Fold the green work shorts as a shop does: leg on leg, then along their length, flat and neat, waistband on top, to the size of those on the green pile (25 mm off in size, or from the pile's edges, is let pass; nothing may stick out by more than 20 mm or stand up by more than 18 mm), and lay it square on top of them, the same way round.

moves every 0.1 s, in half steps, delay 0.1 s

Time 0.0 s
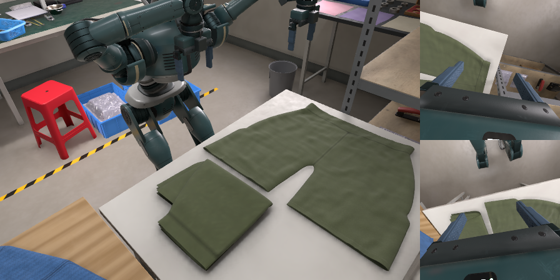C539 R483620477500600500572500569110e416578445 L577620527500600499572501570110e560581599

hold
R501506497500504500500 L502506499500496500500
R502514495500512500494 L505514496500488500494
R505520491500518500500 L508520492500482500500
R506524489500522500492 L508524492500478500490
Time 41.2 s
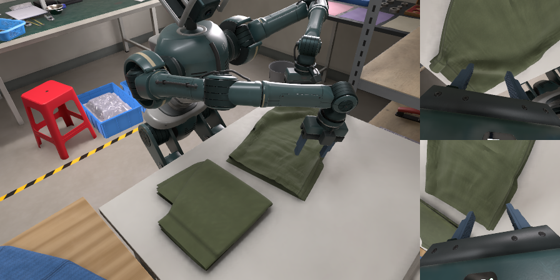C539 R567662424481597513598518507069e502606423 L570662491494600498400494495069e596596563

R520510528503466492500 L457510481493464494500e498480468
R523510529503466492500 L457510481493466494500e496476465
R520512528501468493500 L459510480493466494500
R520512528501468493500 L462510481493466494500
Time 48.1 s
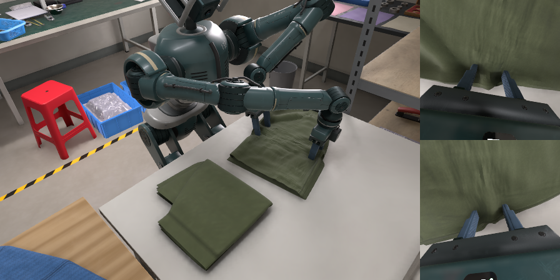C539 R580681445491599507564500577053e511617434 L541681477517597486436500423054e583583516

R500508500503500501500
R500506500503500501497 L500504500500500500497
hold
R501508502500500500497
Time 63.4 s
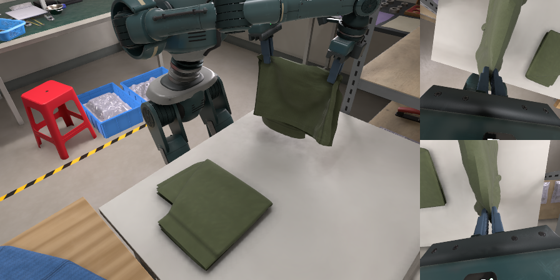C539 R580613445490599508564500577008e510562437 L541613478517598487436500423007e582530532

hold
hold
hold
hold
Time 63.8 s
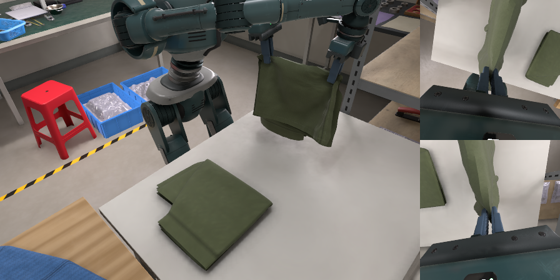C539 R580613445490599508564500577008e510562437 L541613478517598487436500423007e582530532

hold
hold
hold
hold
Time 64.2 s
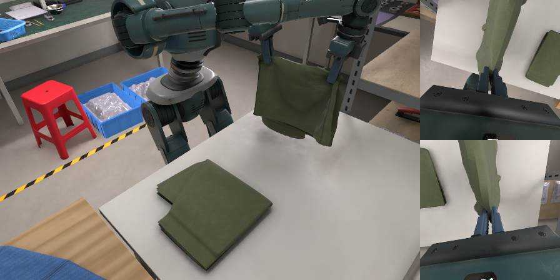C539 R580613445490599508564500577008e510562437 L541613478517598487436500423007e582530532

hold
hold
hold
hold
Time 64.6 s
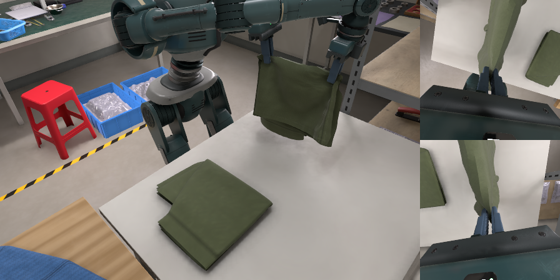C539 R580613445490599508564500577008e510562437 L541613478517598487436500423007e582530532

hold
hold
hold
hold
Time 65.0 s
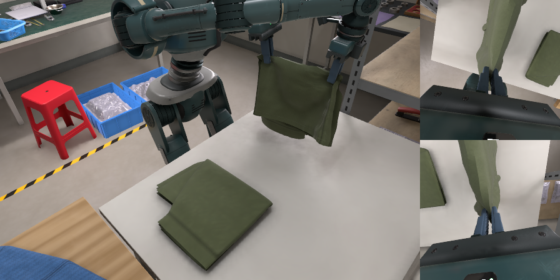C539 R580613445490599508564500577008e510562437 L541613478517598487436500423007e582530532

hold
hold
hold
hold
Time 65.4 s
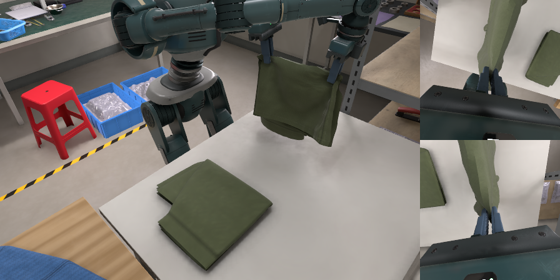C539 R580613445490599508564500577008e510562437 L541613478517598487436500423007e582530532

hold
hold
hold
hold
hold
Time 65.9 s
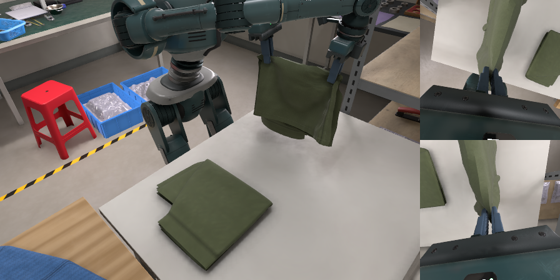C539 R580613445490599508564500577008e510562437 L541613478517598487436500423007e582530532

hold
hold
R494496496500506500500 L500498504499506498500
R485494491500512500500 L499496507499512498500
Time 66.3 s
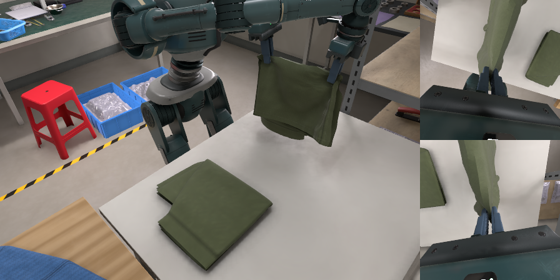C539 R580613445490599508564501577008e510562437 L541613478517598486436501423007e582530532

R479492487501516497500 L497494508497516499500
R477494486501516497500 L497494508500518500500
R477496486500518500500 L499494507500518500500
R476496484501518502500 L500496506500518500500
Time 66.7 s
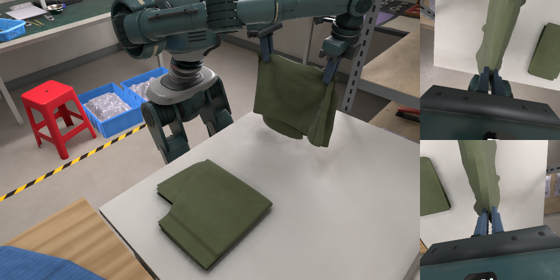C539 R575612442492599509572500569008e505559430 L540612479516597484427501431007e583531535

R473494483500520500500 L500496506500520500500
R473494483500520500500 L500496506501522502500
R471494482500522500500 L502494504501522502500
R470496480500524500500 L503494503500522500500
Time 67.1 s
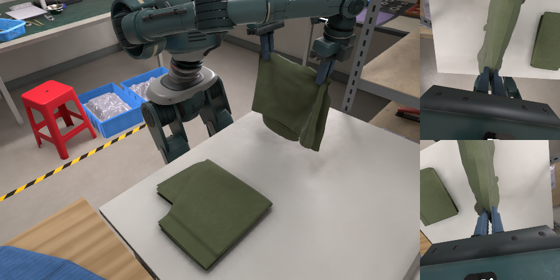C539 R570611439493599510582500558008e500556423 L541611480513597481418500443007e586533538

R468494481500524500500 L505494502500524500500
R466494481501524502500 L505494502500526500500
R466494481501526502500 L506494500500526500500
R466496480500526500500 L508496499500526500500
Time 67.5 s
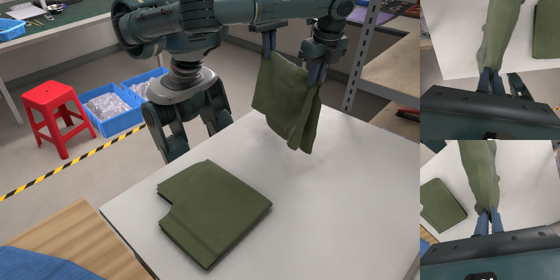C539 R563610435495599511591500542008e492554416 L542610481510597479409500459007e588536542

R465494478500528500500 L509496496500526500500
R464494480500528500500 L510494494500528500500
R464496480501528502500 L511494491500528500500e507512512
R463496478501528502500 L513496490500528500500e506512510
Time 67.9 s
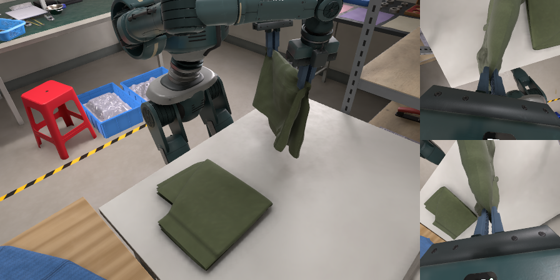C539 R555609431498599512597500523008e484551410 L544609480505597478402500478007e591540545

R463494478500530500500 L512496488500530500500
R462494481500530500500 L514496486500530500500
R462496481500530500500 L517496482500530500500
R464496480500532500500 L518496480500532500500
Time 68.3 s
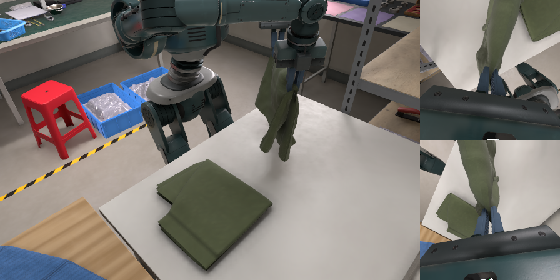C539 R547608426500599513600500501008e475549405 L547608477500597477400500499007e593543547

R465496482501532502500e459484491 L519496477500532500500
R465496484501530502500 L518496475500532500500
R465496484500532500500 L519496473500532500500
R467496483500532500500 L520496470499532498500
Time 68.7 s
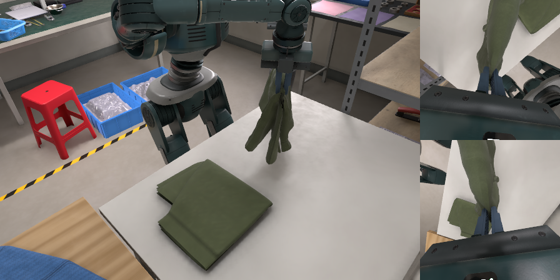C539 R540607422503599512598500478008e465547402 L551607472495597478403500523007e595547546

R467498483499532498500 L520496466498532496500
R470498484496532495500 L522498463498532494500e500502478
R471498486495532493500 L521498461497532493500
R473496487494532492500 L521496461494532492500
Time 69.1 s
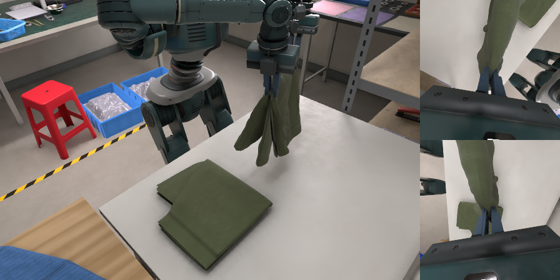C539 R533607419508599509589497455008e456545400 L556607464493597479411503545007e595549542

R476496488494532492500 L522498459494532490500
R478498489494532492500 L523498456492532490500
R478498489494532492500 L522498454492532490500
R480498489492530490500e468484507 L521498452492532490500
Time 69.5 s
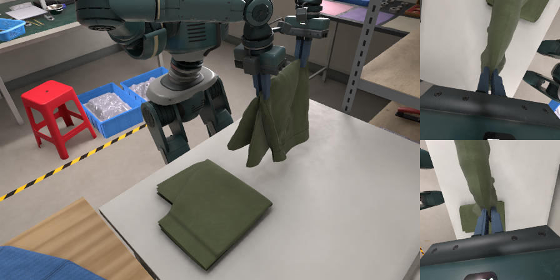C539 R528606416516599502576489436008e447543400 L560606455494597476424511564007e595551537

R483498490490530491500e473480509 L522498450490532491500
R485498491490530491500e480482510 L522498450488530492500
R490500491488532492500 L522500450488530492500
R492500490489532494500 L520500449488530492500
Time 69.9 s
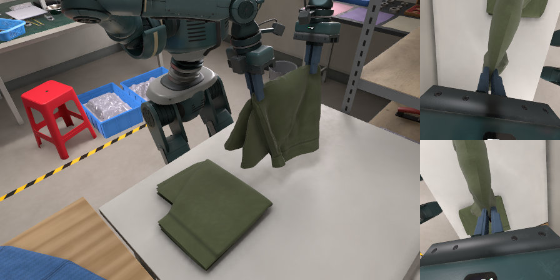C539 R524606414522597491558479422008e440540402 L565606444494595471442521579007e595553531

R492498492489530494500 L519498447488530492500
R494498492489528494500 L519498447486530493500
R497498493487528495500 L519498447486530493500
R499500492487528495500 L519500447487528495500
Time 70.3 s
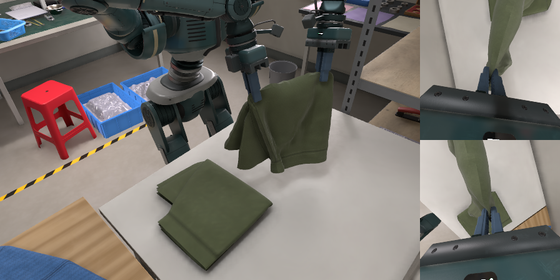C539 R523606412524594477539469413008e440536404 L569606433492593464462531587007e595557525

R503500492485528495500 L517500447485528495500
R503500492486528497500 L517500447485526495500
R505500491486526497500 L515498448486526497500
R508500492488526496500e535478522 L515498448486526497500
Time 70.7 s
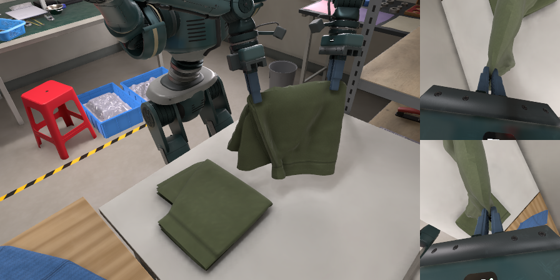C539 R524606411520591463519459411008e445532407 L573606421487589457481540589007e594562520

R508500492488524498500 L514500451486524497500
R510498492487524499500 L513500453487522499500
R510498494487522499500 L513498453487522499500
R512500493487522501500 L511500454487522499500
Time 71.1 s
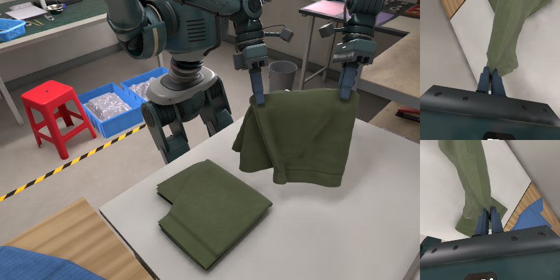C539 R526606409514586451503451413007e452528411 L576606411479585452497549587007e592567513

R512500493489520500500 L511500459487520501500
R512500493489520500500 L512500460489520500500
R512500493490518502500 L510498461489518500500
R512500493490516502500 L508498462489516500500
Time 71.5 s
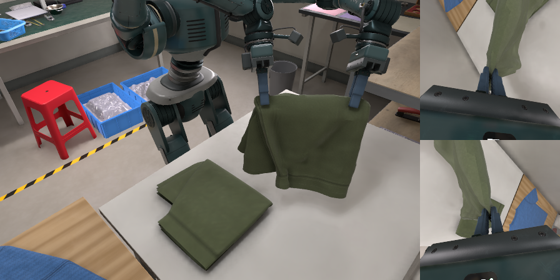C539 R528606407506582443490444418007e461527415 L578606402471581449510556582007e589572505

R513500495490516502500 L508500466490516502500
R511500495492514501500 L507498471492514501500
R507498497494508500500 L506500482494508500500
R502498499
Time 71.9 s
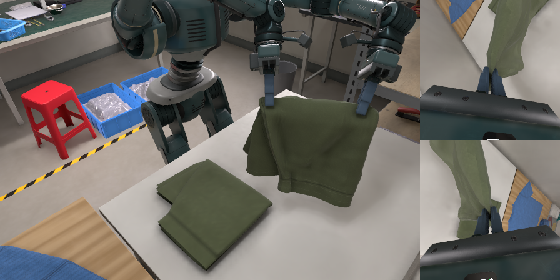C539 R531606406498578438483439423007e469527419 L580606395465577447518561577007e583574497

hold
hold
hold
hold
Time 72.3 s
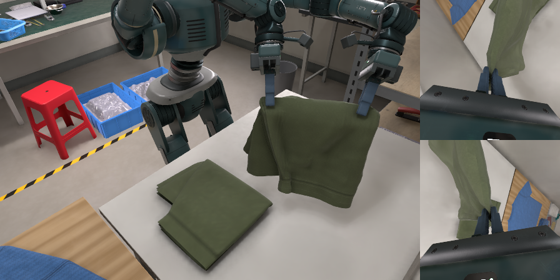C539 R531606406498578437482438423007e470527419 L580607395465577447518562577007e582575497

hold
hold
hold
hold
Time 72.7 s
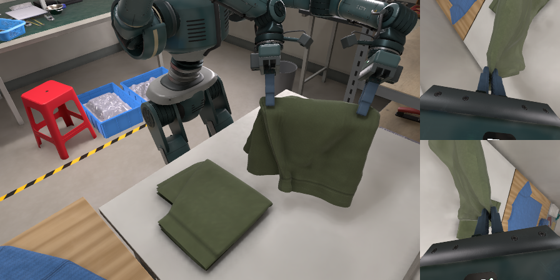C539 R531606406498578437482438423007e470527419 L580606395465577447518562577007e583575497

hold
hold
hold
hold
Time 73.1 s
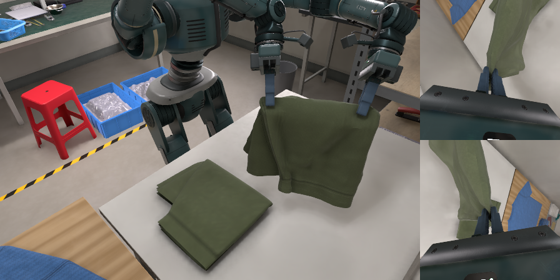C539 R531606406498578437482438423007e470527419 L580606395465577447518562577007e583575497

hold
hold
hold
hold
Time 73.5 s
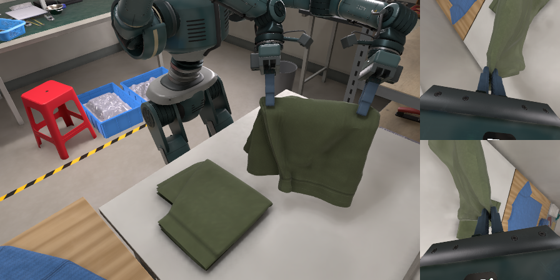C539 R531606406498578437482438423007e470527419 L580606395465577447518562577007e583575497

hold
hold
B500499497
B500498487
B499496473
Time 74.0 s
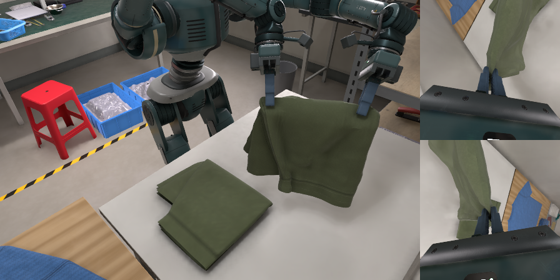C539 R531606406498578437482438423007e469527419 L580606395465577447518562577007e582575496

L497498499 B499494459
B498492447
B498490438
B498489431
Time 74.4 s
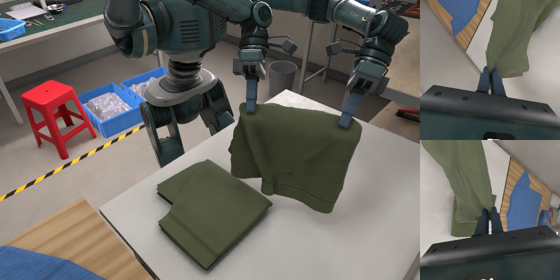C539 R516606399491578438474438426007e456527419 L563606382459577451527562574007e577575483

B498488427
B498488425
B498488426
B498489431
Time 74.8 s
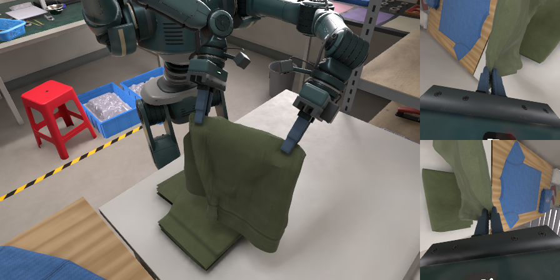C539 R485606390478578441459438433007e432527422 L528606364449577461542562567007e563575459

B498491439
B498492448
B499494459
B499496473
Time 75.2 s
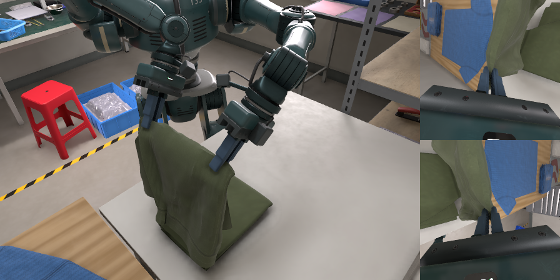C539 R458606388468578446447438442007e411527430 L495606354443577471554561558006e547575441

B500498488
hold
hold
hold
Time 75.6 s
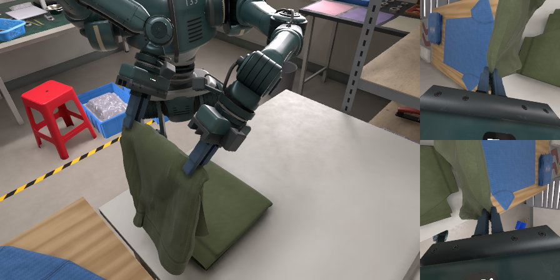C539 R450606388465578448444438445007e406527432 L486606353442577474556562555006e543575437

hold
hold
hold
hold
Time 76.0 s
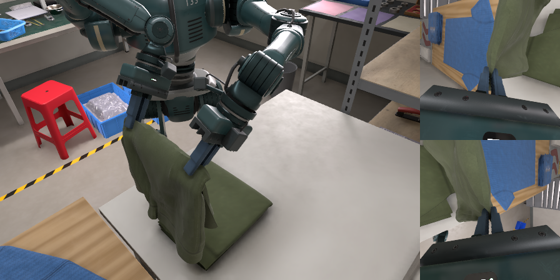C539 R451606388465578448444438445007e406527432 L486606353442577474556562555006e543575437

hold
hold
hold
hold
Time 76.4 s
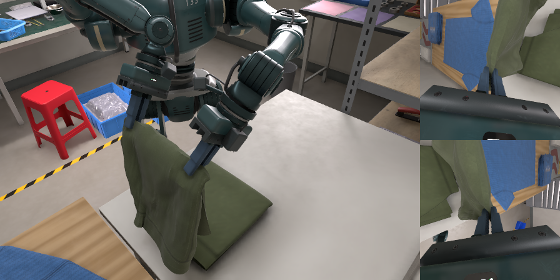C539 R451606388465578448444438445007e406527432 L486606353442577474556562555006e543575437

hold
hold
hold
hold
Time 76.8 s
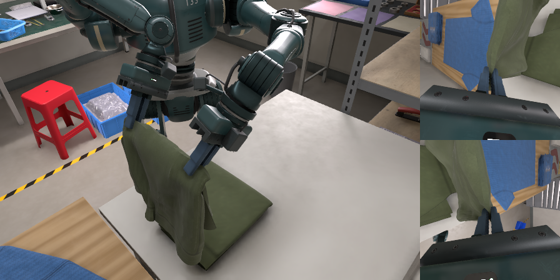C539 R451606388465578448444438445007e406527432 L486606353442577474556562555006e543575437

hold
hold
hold
hold
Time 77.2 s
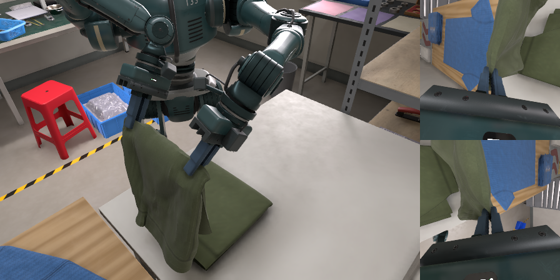C539 R451606388465578448444438445007e406527432 L486606353442577474556562555006e543575437

hold
hold
hold
hold
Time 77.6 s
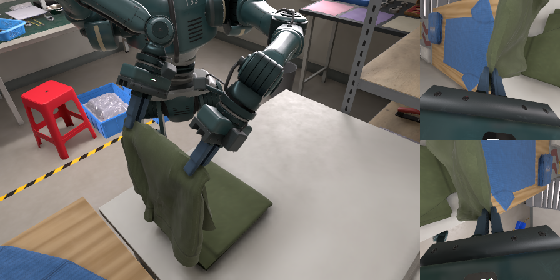C539 R451606388465578448444438445007e406527432 L486606353442577474556562555006e543575437

hold
hold
hold
hold
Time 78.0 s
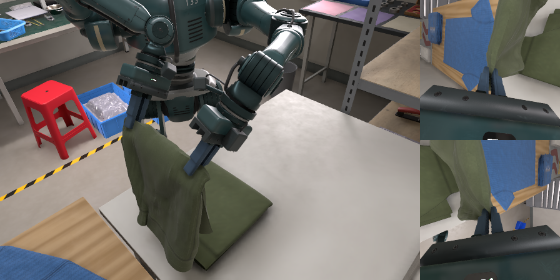C539 R451606388465578448444438445007e406527432 L486606353442577474556562555006e543575437

hold
hold
hold
hold
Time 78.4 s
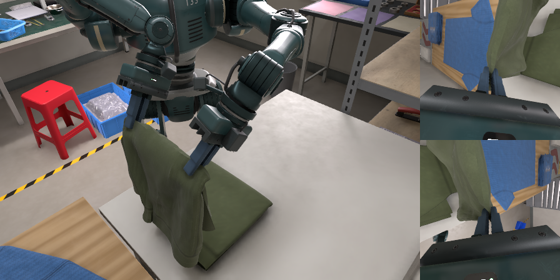C539 R451606388465578448444438445007e406527432 L486606353442577474556562555006e543575437

hold
hold
hold
hold
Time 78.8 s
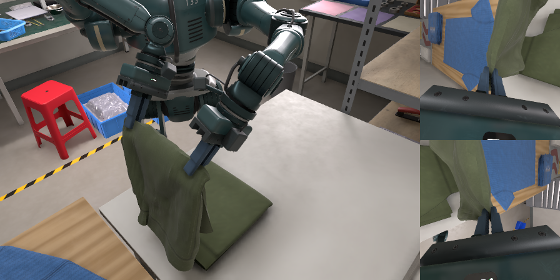C539 R451606388465578448444438445007e406527432 L486606353442577474556562555006e543575437

hold
hold
hold
R494502496498502501500 L492502492498502501500
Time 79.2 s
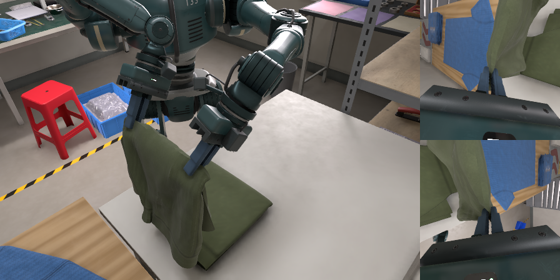C539 R451606388465578448444438445007e406527432 L486606353442577474556562555006e543575437

R485504491497504503500 L485504485497502503500
R481506486497502503500 L481506484497502503500
R481506484497500503500e486514488 L482506483495500504500
R483508485495500504500e485520485 L484508483495500504500
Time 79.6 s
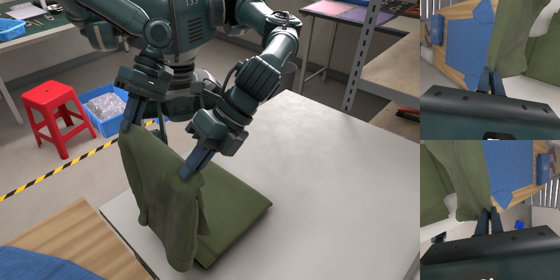C539 R448607386463577447444436447007e405527432 L483607350440576474556563554006e538576436

R483510485495500504500e488518486 L484510483495500504500
R483510485495500504500e490518487 L483510485495500504500
R483510485496500506500e490518487 L485508485495500504500
R486512488e492520486 L486510486495500504500
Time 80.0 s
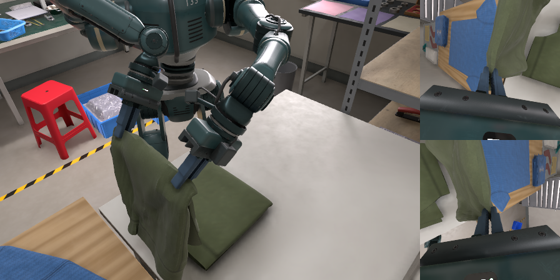C539 R445609383461574445446433448007e402531429 L480609347438573471554567552006e533577435

R489514489497500503500e492520486 L488514488
R490514491e492520486 L492516492497500503500
R493516494e495520487 L493516494
R499518498498500501500e497522486 L498516496
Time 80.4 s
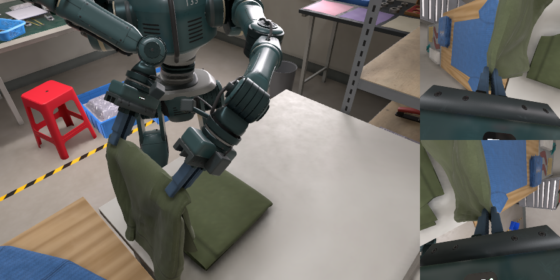C539 R442612381459572444448431450007e400536426 L477612344436570470552569550006e528579434

R501520502e498524486 L500520500
R502524504 L505524502
R504526505 L507528506
R508530508 L508530508
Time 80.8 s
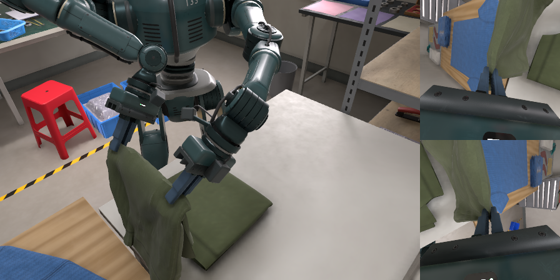C539 R442617380459571443448430450007e400540423 L477617344436570469552569550006e528582434

R508532510 L508532508
R508534510 L510532509
R511530511 L511530511
R512528512500502500500 L514528512
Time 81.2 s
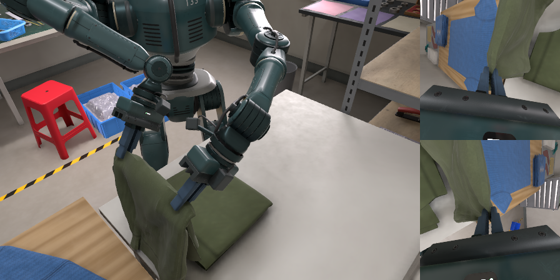C539 R444624382459571443448430450007e403544420 L479624345436570469552569550006e533586435

R514526514 L514526512
R515524515 L515524515
R518522518 L518524518
R519520520 L522518521
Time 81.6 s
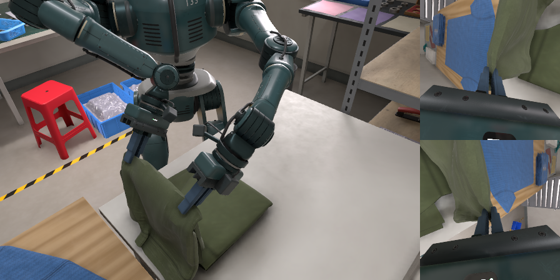C539 R446630385459571443448430450007e408547419 L482630348436570469552569550006e540590437

R523518523 L523518523
R523512523 L523514523
R523510523502500499500 L523510525
R525508524 L525508524502500499500
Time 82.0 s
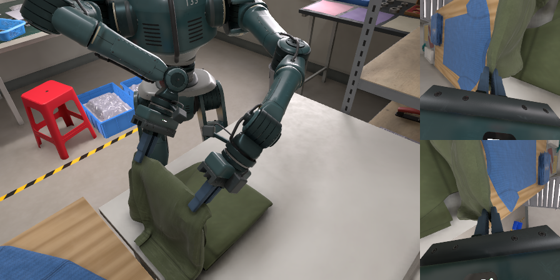C539 R451633389459571443448430450007e413550418 L486634353436570469552569550006e548592440

R526506526503500497500 L527506523503500497500
R526506526503500497500 L526506526503500497500
R526506526503500497500 L526504526503500497500
R526506526503500497500e525502503 L528506525503500497500
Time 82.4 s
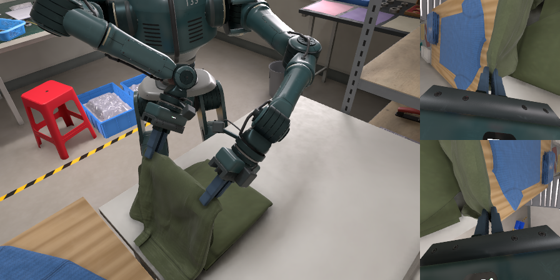C539 R457635395460573445447432449007e418551417 L492635358437572470553568551006e556593444

R525508524e528502504 L528506525
R525510524 L525510524502502499500
R525512524502500499500 L525512524
R524512522 L524512522502500499500
